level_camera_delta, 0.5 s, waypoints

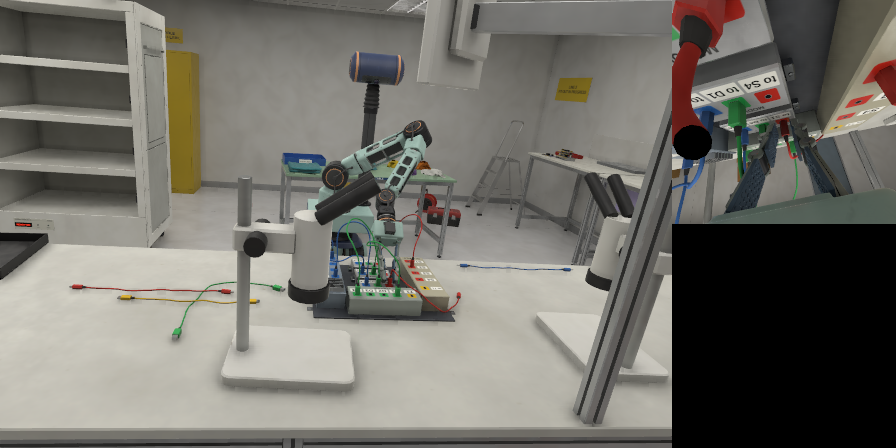R 209 544 1207, 3 64 -77, 100 3 7, 23. Base. Camera 606, 2 31 95, 100 -8 0

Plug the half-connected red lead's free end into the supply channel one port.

R501308525534530513500 B500500500
